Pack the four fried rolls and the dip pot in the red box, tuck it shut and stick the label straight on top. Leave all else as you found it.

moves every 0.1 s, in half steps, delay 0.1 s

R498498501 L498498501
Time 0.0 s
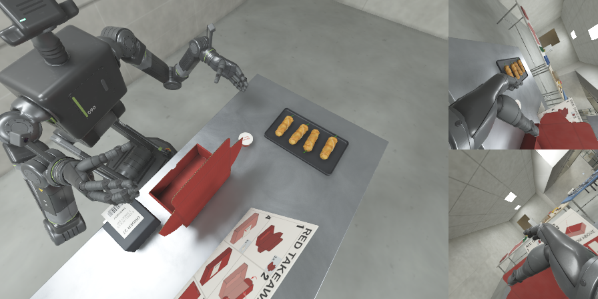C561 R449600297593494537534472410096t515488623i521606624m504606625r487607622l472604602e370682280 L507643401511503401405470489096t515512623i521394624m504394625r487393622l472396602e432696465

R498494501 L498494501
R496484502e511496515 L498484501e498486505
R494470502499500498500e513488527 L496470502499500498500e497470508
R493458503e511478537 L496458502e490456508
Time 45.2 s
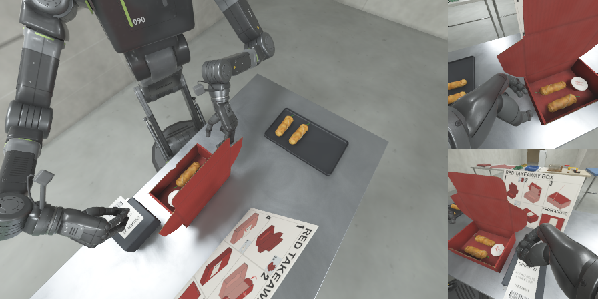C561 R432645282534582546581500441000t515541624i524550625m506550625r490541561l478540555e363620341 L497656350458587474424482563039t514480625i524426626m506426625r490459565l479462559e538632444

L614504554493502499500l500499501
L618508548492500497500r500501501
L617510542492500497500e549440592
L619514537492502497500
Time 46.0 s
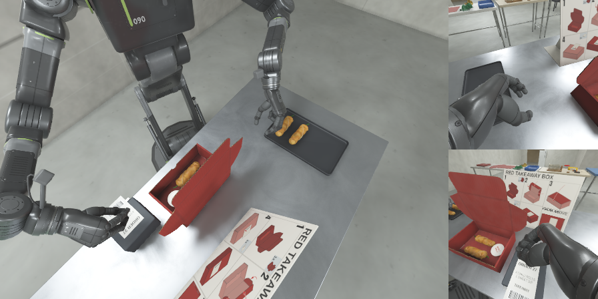C561 R432645282534582546581500441000t515541624i524550625m506550625r490541561l478540555e363620341 L542662365460585467425491566039t514480625i524426626m506426625r490460566l478461560e554612476

L617522525492500497500
L617528527492502497500
L616528529490502498500
L611528532490502498500
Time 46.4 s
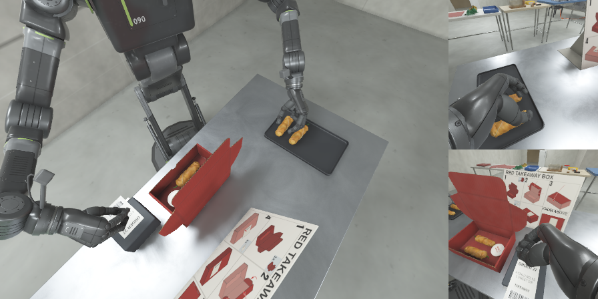C561 R432645282534582546581500441000t515541624i524550625m506550625r490541561l478540555e363620341 L564667370461584463426495567039t514480625i524426626m506426625r490460566l478461560e557605480

L604526532492500497500
L582520524494500496500
L554512516495500498500
L525506509
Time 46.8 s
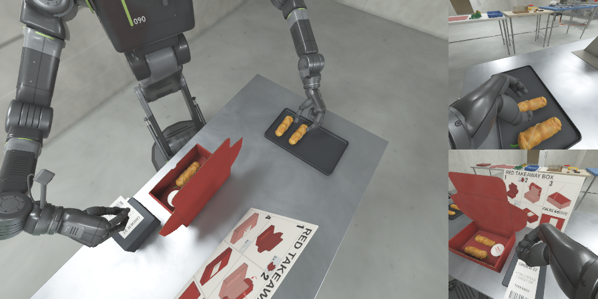C561 R433645282534582546581500441000t515541624i524550625m506550625r490541561l478540555e363620341 L581671375462583459426500568039t514480625i524426626m506426625r490460566l478461560e558602480

L509502505
hold
hold
L500498500500502500500t501502500i500498500m500498500
L500498500500504500500
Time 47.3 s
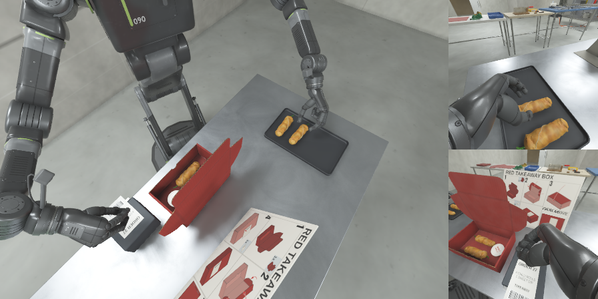C561 R432645282534582546581500441000t515541624i524550625m506550625r490541561l478540555e363620341 L582672375462583459427500568039t515480625i524426626m506426625r490460566l478461560e558603480

hold
hold
hold
L494508496e502500495
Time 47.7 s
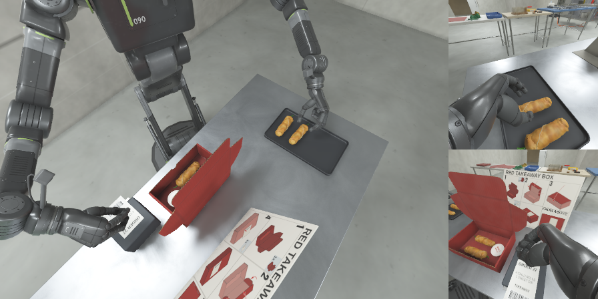C561 R432645282534582546581500441000t515541624i524550625m506550625r490541561l478540555e363620341 L582672375461583459428500569042t515482625i524424626m506424625r490460566l478461560e558603480

L487520490
L480536482
L476544480
L479542481
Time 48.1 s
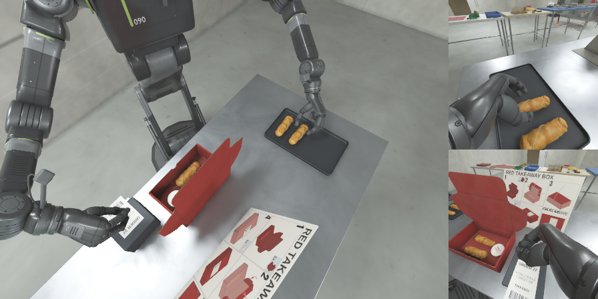C561 R432645282534582546581500441000t515541624i524550625m506550625r490541561l478540555e363620341 L579678372461583459428500569043t515482625i524424626m506424625r490460566l478461560e558606476

L485530485
L492516492
hold
hold
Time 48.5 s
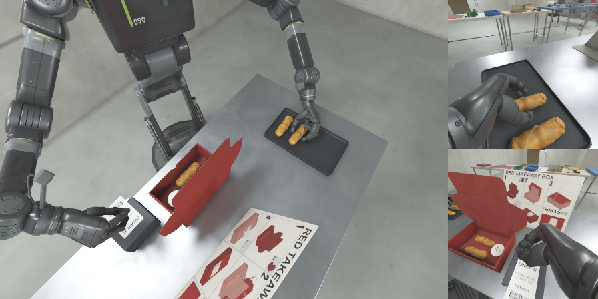C561 R432645282534582546581500441000t515541624i524550625m506550625r490541561l478540555e363620341 L577682370461583459428500569043t515482625i524424626m506424625r490460566l478461560e556610474

L497500503
hold
hold
Lt500493500i500506500m500506500
Lt500487500i500512500m500511500
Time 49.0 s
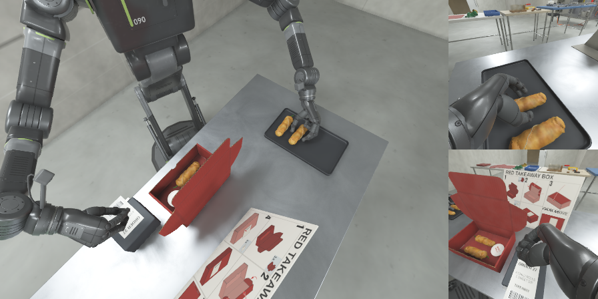C561 R432645282534582546581500441000t515541624i524550625m506550625r490541561l478540555e363620341 L577682370461583459428500569042t515482625i524424626m506424625r490460566l478461560e556610474

Lt500488500i500513500m500512500
Lt500499499i499499499m500499499
Lt500494497i499498498m500500498r500499498l501500498
Lt500491497i499500499m500501498r500500497
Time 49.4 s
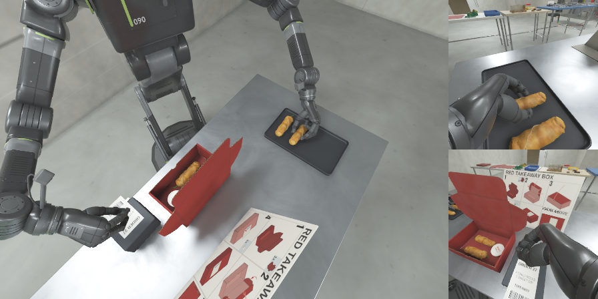C561 R432645282534582546581500441000t515541624i524550625m506550625r490541561l478540555e363620341 L577682370461583459428500569030t516476625i524432625m506430625r490460566l478461560e556610474

L500490500t500492498r500500497l501500497
L500476500i500505499m500504499r500500497
L498448501t500493499m500505499r500500497l500500498
L496422502t500495499r500500497l500500498
